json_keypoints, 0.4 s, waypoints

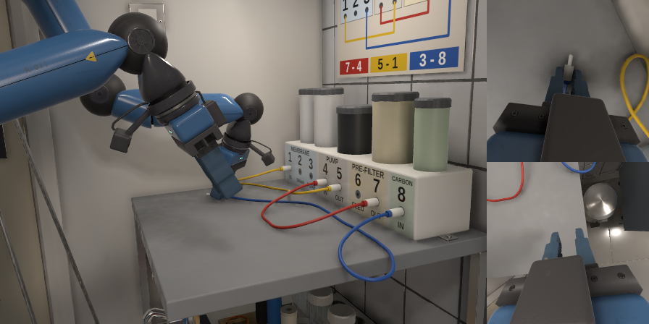R 362 -208 138, 48 2 -88, 1 -100 -2, 26. L 464 205 17, -27 28 -92, 71 70 0, 18. Camera 199 -763 277, 32 93 -18, 94 -33 -4
{"right": {"points": [303.6, -210.3, 243.1, 361.5, -185.2, 138.4, 361.8, -231.4, 137.7]}, "left": {"points": [496.7, 171.7, 127.1, 477.4, 218.3, 16.6, 450.5, 191.7, 16.5]}}

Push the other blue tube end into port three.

{"right": {"points": [304.4, -209.2, 243.5, 362.2, -184.8, 138.7, 362.4, -231.0, 138.2]}, "left": {"points": [496.9, 170.4, 133.8, 472.4, 211.5, 23.3, 457.7, 197.6, 23.3]}}
